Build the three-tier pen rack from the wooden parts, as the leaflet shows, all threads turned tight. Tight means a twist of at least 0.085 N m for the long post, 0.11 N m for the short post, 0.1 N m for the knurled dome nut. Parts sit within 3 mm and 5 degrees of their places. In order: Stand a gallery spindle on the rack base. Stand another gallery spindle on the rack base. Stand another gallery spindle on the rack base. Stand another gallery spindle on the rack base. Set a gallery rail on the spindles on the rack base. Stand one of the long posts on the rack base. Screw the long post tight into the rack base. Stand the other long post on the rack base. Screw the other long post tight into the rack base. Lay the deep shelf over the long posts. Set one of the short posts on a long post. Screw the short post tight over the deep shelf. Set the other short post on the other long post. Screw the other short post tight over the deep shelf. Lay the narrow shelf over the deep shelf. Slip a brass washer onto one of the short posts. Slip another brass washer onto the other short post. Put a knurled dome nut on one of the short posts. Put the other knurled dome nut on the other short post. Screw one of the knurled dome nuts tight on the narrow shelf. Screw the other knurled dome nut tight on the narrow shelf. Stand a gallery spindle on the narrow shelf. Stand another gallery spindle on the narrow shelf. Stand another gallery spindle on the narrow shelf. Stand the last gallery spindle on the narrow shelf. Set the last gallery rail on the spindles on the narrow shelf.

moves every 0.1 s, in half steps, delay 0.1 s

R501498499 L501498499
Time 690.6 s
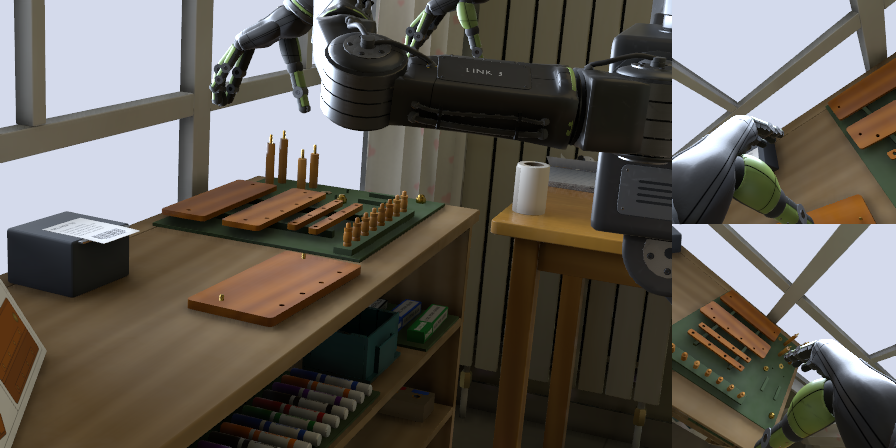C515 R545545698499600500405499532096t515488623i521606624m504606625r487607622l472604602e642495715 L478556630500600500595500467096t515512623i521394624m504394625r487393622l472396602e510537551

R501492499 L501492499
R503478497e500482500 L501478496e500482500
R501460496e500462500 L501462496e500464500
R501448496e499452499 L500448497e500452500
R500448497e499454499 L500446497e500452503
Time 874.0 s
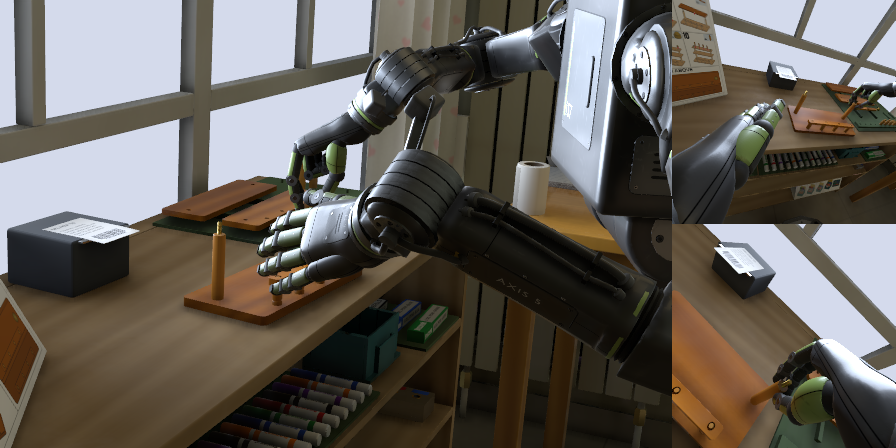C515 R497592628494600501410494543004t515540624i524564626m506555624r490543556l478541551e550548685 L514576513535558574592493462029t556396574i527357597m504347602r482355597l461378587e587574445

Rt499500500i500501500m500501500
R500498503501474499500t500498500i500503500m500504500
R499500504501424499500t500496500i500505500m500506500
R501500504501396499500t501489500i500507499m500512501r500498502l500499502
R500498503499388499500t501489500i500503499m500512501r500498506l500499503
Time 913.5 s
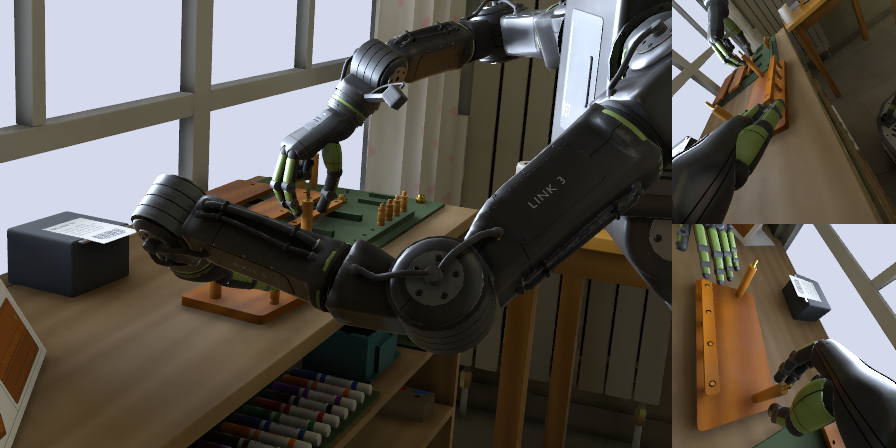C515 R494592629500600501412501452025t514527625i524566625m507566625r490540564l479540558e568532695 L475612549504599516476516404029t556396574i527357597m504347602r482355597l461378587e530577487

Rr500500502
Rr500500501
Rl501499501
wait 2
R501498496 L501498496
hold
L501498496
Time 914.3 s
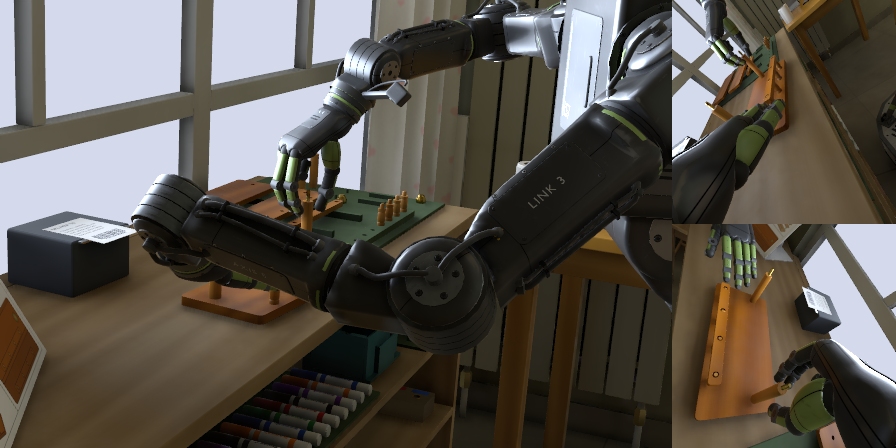C515 R494592629500600500415500447025t514527625i524566625m507566625r490540566l479539559e569532695 L475612549504599516476516404029t556396574i527357597m504347602r482355597l461378587e530577487

hold
hold
R501496496 L503512503
R501496493 L503524506
R501498496500498500500 L504532504
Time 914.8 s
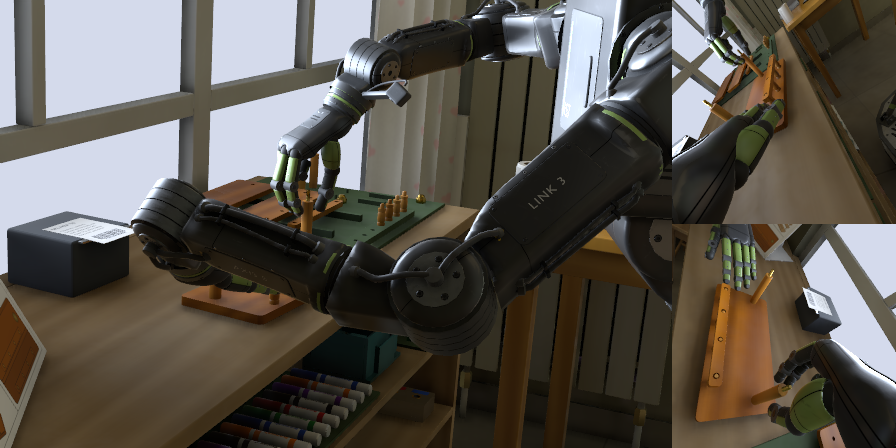C515 R494592628500600500415500447025t514527625i524566625m507566625r490540566l479539559e568532695 L475615550504599516476516404029t556396574i527357597m504347602r482355597l461378587e531578487

R501498499 L503532500
L501534499
L501532499m500501502
L503524497497500500500m500501502r500499499
Rt501506500i500496500m500494500 L504518499m500502503
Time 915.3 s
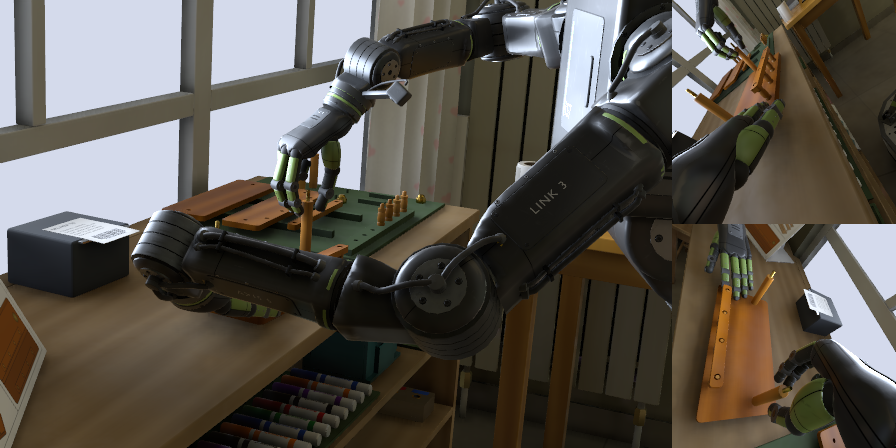C515 R494592628500600500415500447025t514527625i524566625m507566625r490540566l479539559e568532695 L475621550504598519476519405033t556396574i527354593m504342596r483352594l461378587e532579489

Li500502503m500504506r499502502
Rt500506500i500496500m500494500 Lm500507509
Rt500505500i500495500m500494500 Li500504505r499503504
Rt500505500m500494500 Li500505506m500509511r499505505
Rt500503500i500495500m500494500 Li499505507m500510511r500505506
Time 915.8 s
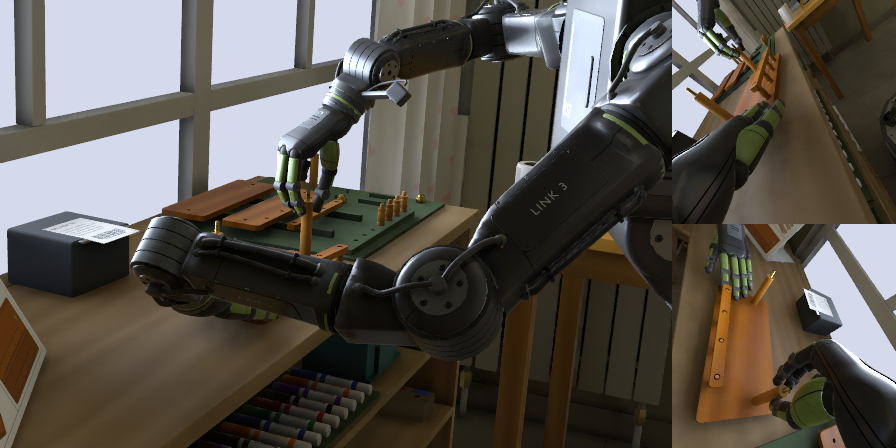C515 R494592628500600500415500447010t515534625i524560625m507558626r490540566l479539559e568532695 L475621550504598520476521405033t556396574i527354593m504342596r482352594l461378587e532579489

Rt500502499i500499500m500498499 Li499506507m500510512r500506506
Rt501512496i499495498m499494496r500500499l500500499 Lm500510512
Rt502522491i498491496m499489494r500500497l500500498 Li500506506r500506506
Rt503528488i497487495m499486493l501500497
Rr500500497 Li500505506r500505506
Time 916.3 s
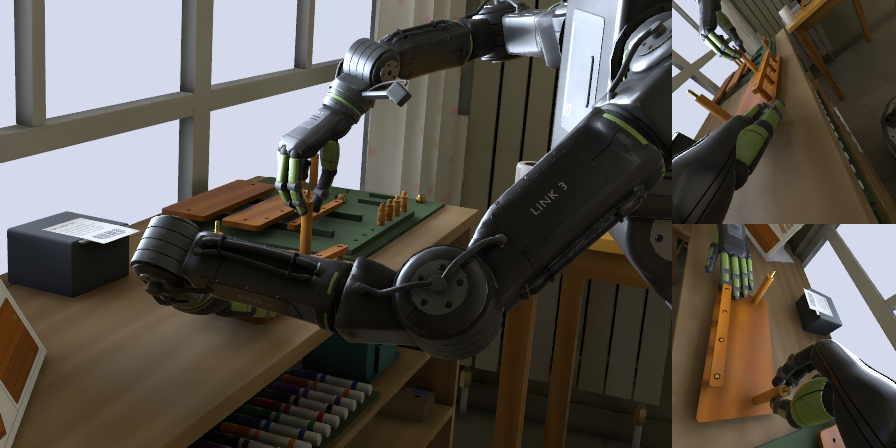C515 R494592629500600500415500447007t515536624i524559625m507557625r490540564l479539558e568533695 L475621551504598521475521405031t556396574i527356596m504344599r482355597l461378587e532579489

Rt502523491i498489496m499488494r500500497l501501497 Li499505506r500506506
Rt502522491r500500497 Lm499509510
Rr500500497l500500498 Lm499510510r500505506
Rr500500497l500500498 Lr500504505
R500498497500508500500t501519493i498491497m499490495l500500498 Li499505506m500510510l500499498
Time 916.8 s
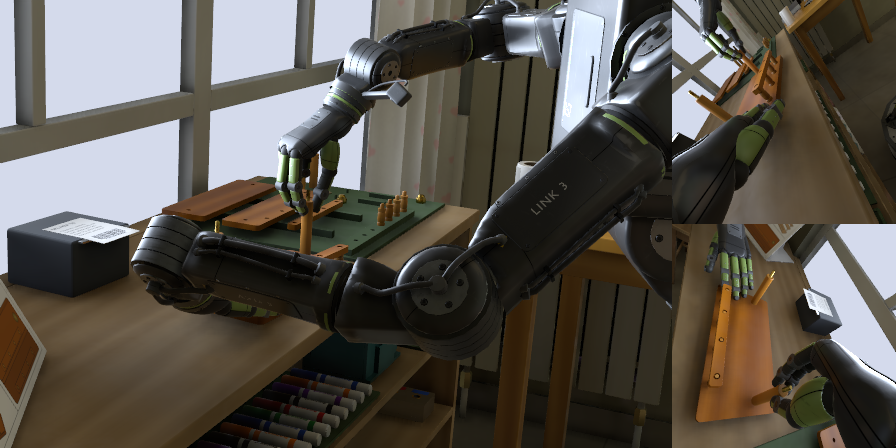C515 R494592629500600500415500447007t516536624i524559625m507557625r490540560l479539554e568532695 L475621551504598521475522406031t556396574i527356597m504345600r482355598l460378586e532579489

R501498496500524500500t501518494r500501497l500501498 Lm500512512
R501498496500534500500 Li500505505m500513512
R500498497500538500500t502519493l500501499 Lm500513512l499498497
R500498497500538500500t504522491i498490496m499489495r499501499l500501499 Li500504504
R500498497500538500500i498490496 Li500505505m500511511
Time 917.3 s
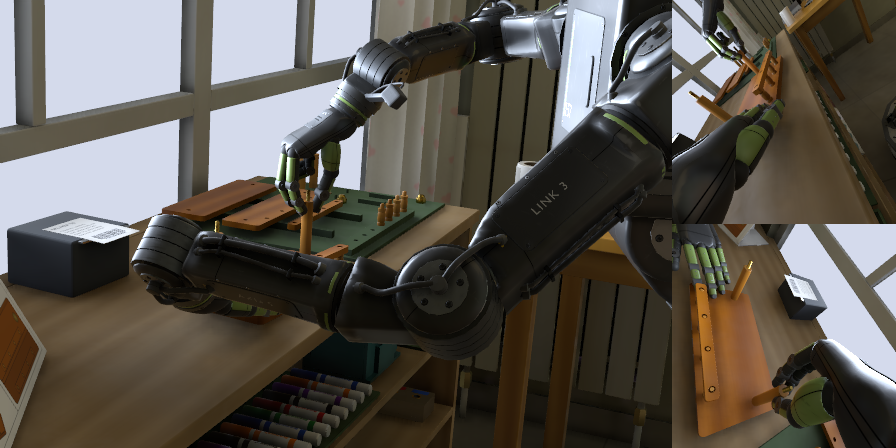C515 R495592628500600500404500473006t512537624i524558625m506557625r490541557l479541552e566534694 L475620551504598521475522406030t556396574i527357597m504346600r482356598l461379588e532579489

R500500497501538499500t506523491i498490496m500488494r500501499l500501499e476504493
R499498499501538499500t507522491m500488494r500502499
R500498497501538501500t508524490i497489496m500486493
R499498496501538501500 Lm500511512
R500498497500530500500t510525490
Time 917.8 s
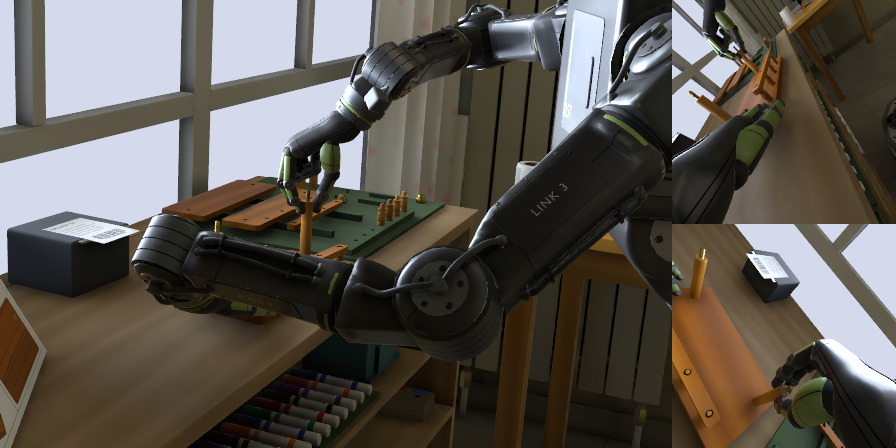C515 R494592628499600500400499508005t510537624i524557625m507557626r490543556l478542551e560536692 L475620551504598521476522405030t556396574i527357597m504346600r482356598l460379588e532580489

Rt511525489 Li499504505m500512513r500503503
Lm500513514
Lm500514514
Rt512525489 Li500504504
R499498496500508500500 Li500505504
R499500496500524500500
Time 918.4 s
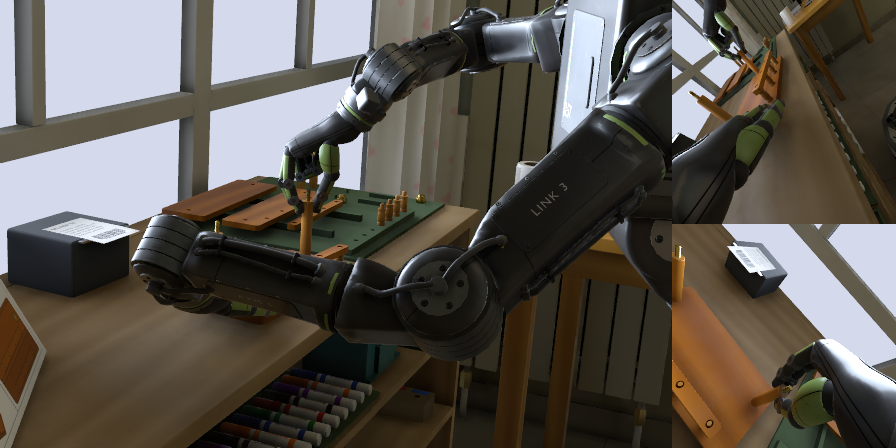C515 R495592628499600500401499514005t510537624i524558625m508557626r490543556l478542551e558537691 L475620551504598522475522406030t556396574i527357597m504346601r482356598l460379587e532580489

R500500494501534499500t514525489i498488495m497485492 Li499504504r500502503
R500498494501538499500
R499498493500530500500 Lr500502502
Rt516524489i496486494m501495497 Lr500502502
R497498494500504500500
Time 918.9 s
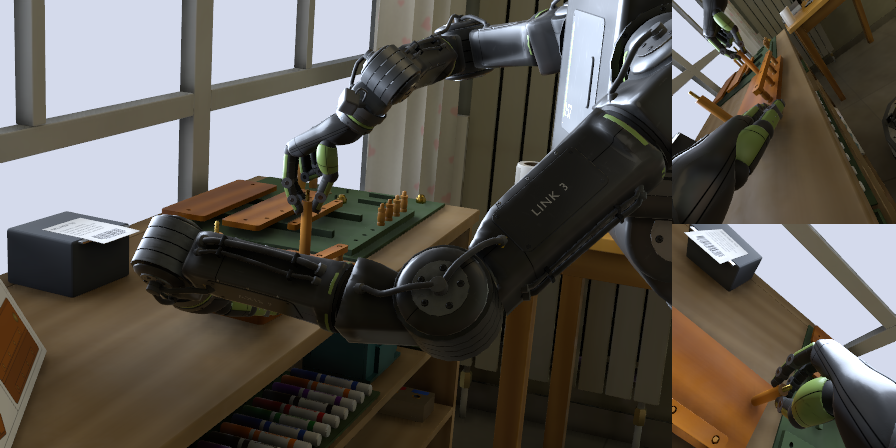C515 R495592628499600500408499540000t510539623i525558625m505550623r490543556l478542551e551540687 L475620551504598522476522406030t556396574i527357597m504346601r482356598l460379587e532580489

Lm500514513
hold
R499500493500508500500 Li500504504m500515514
R497500492500524500500 Lr501501501
R496498493500534500500t517524489m499495498 Lm500515514
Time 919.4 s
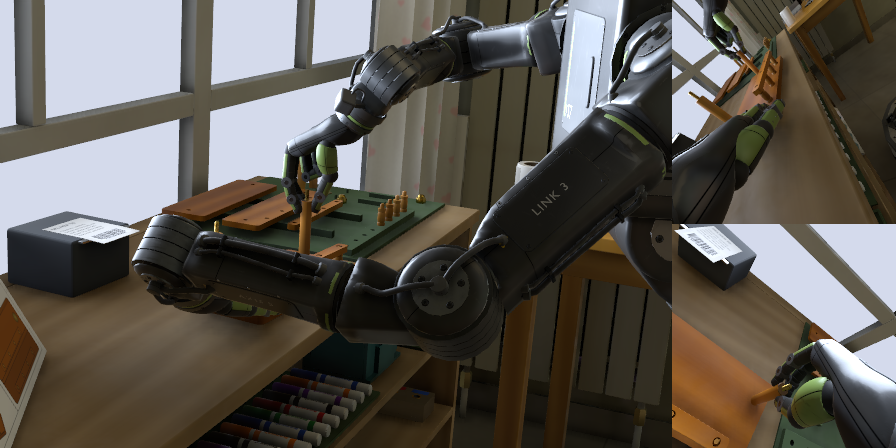C515 R495592628499600500411499545001t511539623i525559625m506551623r490543556l478542551e549542686 L475620551504598522476522406030t556396574i527357597m504346601r482356598l460379587e532580489

R494498492499536499500 Li500503504
R496498493499530499500 Lm500516515
R497498494500516500500
hold
Ri495483493
